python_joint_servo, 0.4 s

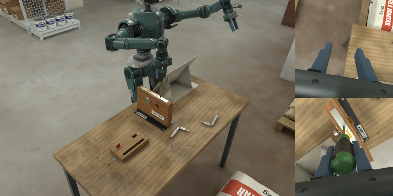R joints 111 60 -102 90 -80 97 51, 481 -356 363, 0 0 -100, -36 -93 0, 33. L joints 88 64 -57 97 -105 91 28, 543 381 466, 57 0 -82, 1 -100 0, 43. Torso joints 498. Base. Camera 1282 -1297 1131, -56 57 -60, 72 70 0
right.servo_j([1.938, 1.043, -1.772, 1.570, -1.391, 1.686, 0.889])
right.gripper.move(0.033)
left.servo_j([1.542, 1.125, -0.997, 1.686, -1.834, 1.589, 0.491])
left.gripper.move(0.043)
torso.move(0.498)
base.move(0.000, 0.000, 0.000)

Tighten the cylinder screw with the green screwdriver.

right.servo_j([1.944, 1.041, -1.790, 1.568, -1.388, 1.674, 1.843])
right.gripper.move(0.000)
left.servo_j([1.543, 1.122, -0.998, 1.684, -1.835, 1.590, 0.491])
